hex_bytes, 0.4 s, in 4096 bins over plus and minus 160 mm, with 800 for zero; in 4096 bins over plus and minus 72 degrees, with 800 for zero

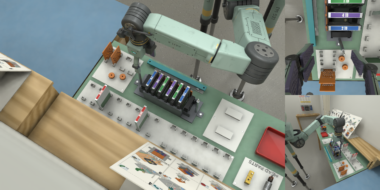R -80 983 550, 0 100 0, -51 0 -86, 72. Base. Camera 1146, -8 92 39, 100 9 0

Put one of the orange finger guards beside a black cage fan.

33A76F8FE80080080066B800800800
